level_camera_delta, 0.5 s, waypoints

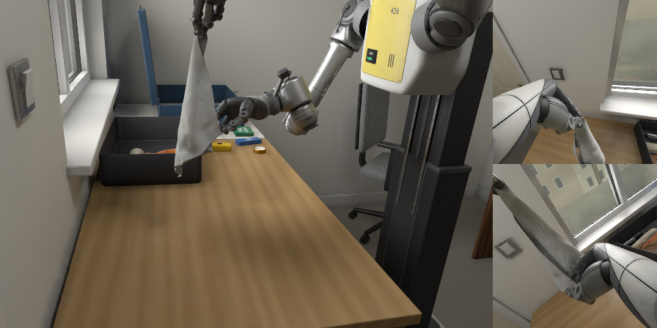R -47 273 941, -41 41 -81, -89 0 45, 12, tips 16 36 135, 25 65 135, 7 65 135, -11 44 71. L -96 49 920, -31 89 33, 73 0 68, 0, tips 17 -44 135, 21 -54 136, 7 -49 135, -11 -46 60. Base. Camera 551, 2 36 93, 100 -5 0

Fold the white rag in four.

R510491517500496500508t500496500i500504500m500504500r500500500 L500500500500500500500t504469486i500517493m498511492r500500500
